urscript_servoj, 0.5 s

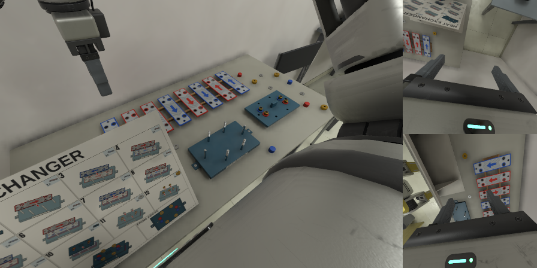R joints 131 14 -127 84 -43 71 -39, 468 -51 1134, 0 9 -100, 100 -2 0, 74. L joints -21 141 38 65 132 -112 10, 411 368 1352, 0 0 -100, 0 100 0, 110. Torso joints 468. Base. Head -36 52. Camera 101 -44 1334, 50 -36 -79, -59 -81 0
servoj([2.2825, 0.2439, -2.2094, 1.4728, -0.7574, 1.2399, -0.6767]) # right
rq_move(83) # right
servoj([-0.3716, 2.4590, 0.6707, 1.1287, 2.3043, -1.9624, 0.1808]) # left
rq_move(0) # left
set_torso([0.468])
set_base([0.000, 0.000, 0.0000])
set_head([-0.6299, 0.9090])

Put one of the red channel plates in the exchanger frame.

servoj([1.9641, 0.2570, -2.2241, 1.3552, -1.0532, 1.0306, 0.1138]) # right
servoj([-0.3723, 2.4608, 0.6711, 1.1245, 2.3048, -1.9648, 0.1793]) # left
set_torso([0.467])
